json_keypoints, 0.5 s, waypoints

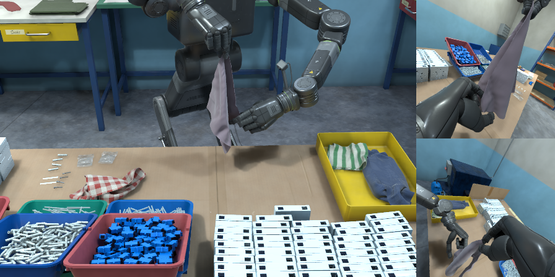R 438 -184 371, 1 19 -98, 95 31 6, 0, tips 16 40 125, 19 53 126, 7 45 63, -10 43 56, -22 41 51. L 438 -138 155, -62 -58 -53, -60 78 -14, 14, tips 15 -26 124, 15 -67 125, 7 -43 74, -10 -40 66, -22 -39 60. Base. Camera 1429 -704 808, -76 36 -53, 44 90 -1
{"right": {"points": [436.9, -206.3, 488.5, 428.1, -186.8, 370.0, 447.1, -180.7, 371.2], "thumb": [16.0, 39.6, 125.1], "index": [18.5, 53.1, 126.3], "middle": [6.6, 45.0, 62.9], "ring": [-10.1, 43.2, 55.8], "little": [-21.7, 41.4, 50.9]}, "left": {"points": [512.6, -69.2, 218.8, 427.3, -124.9, 153.1, 447.9, -151.6, 157.9], "thumb": [15.3, -26.2, 123.9], "index": [15.2, -67.1, 125.3], "middle": [6.5, -43.4, 74.2], "ring": [-9.7, -40.4, 65.8], "little": [-21.6, -39.0, 59.6]}, "base": [0.0, 0.0, 0.000]}

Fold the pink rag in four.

{"right": {"points": [436.8, -206.3, 488.5, 428.1, -186.9, 369.9, 447.1, -180.8, 371.2], "thumb": [16.7, 56.3, 119.3], "index": [19.4, 37.7, 120.0], "middle": [6.6, 45.1, 62.9], "ring": [-10.2, 43.5, 55.6], "little": [-21.3, 41.4, 50.9]}, "left": {"points": [513.4, -67.3, 219.1, 429.8, -125.6, 154.1, 447.4, -148.5, 158.5], "thumb": [15.4, -29.9, 123.7], "index": [15.3, -61.7, 125.1], "middle": [5.5, -43.4, 74.2], "ring": [-9.7, -40.4, 66.8], "little": [-20.6, -39.0, 59.6]}, "base": [-0.1, 0.1, 0.000]}
